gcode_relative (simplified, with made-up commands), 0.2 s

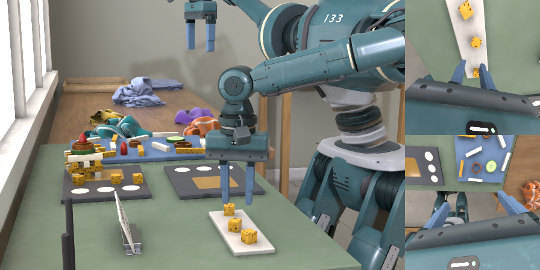R 285 -304 304, 0 0 -100, 0 -100 0, 110. L 491 261 59, -1 0 -100, 78 -62 -1, 32. Base. Camera 999 1126 382, -44 -87 -20, -89 45 0

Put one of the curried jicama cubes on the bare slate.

T2 G91 G1 X-3.7 Y-31.5 Z-8.3 A0.0 B0.0 C3.6 S31.8
